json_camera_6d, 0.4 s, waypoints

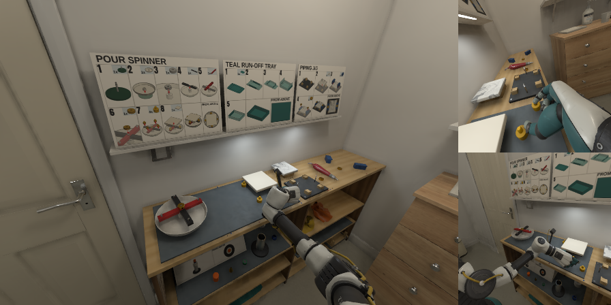R 293 197 862, -3 20 98, 100 -4 3, 26, tips 15 18 124, 15 75 125, 6 44 74, -10 40 66, -21 40 59. Base. Head -38 24. Camera 618, 2 -90 -44
{"arm": {"position": [0.293, 0.197, 0.862], "rotation": [-0.047, -0.980, 0.194, 0.999, -0.041, 0.034], "gripper": 0.026, "thumb": [0.015, 0.018, 0.124], "index": [0.015, 0.075, 0.125], "middle": [0.006, 0.044, 0.074], "ring": [-0.010, 0.040, 0.066], "little": [-0.021, 0.040, 0.059]}, "base": [0.000, 0.000, 0.000], "head": [-0.655, 0.419]}

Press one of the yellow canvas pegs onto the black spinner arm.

{"arm": {"position": [0.326, 0.205, 0.877], "rotation": [0.040, -0.987, 0.155, 0.999, 0.037, -0.023], "gripper": 0.026, "thumb": [0.015, 0.018, 0.124], "index": [0.016, 0.076, 0.125], "middle": [0.006, 0.044, 0.073], "ring": [-0.010, 0.040, 0.066], "little": [-0.022, 0.040, 0.059]}, "base": [0.000, 0.000, 0.000], "head": [-0.655, 0.420]}
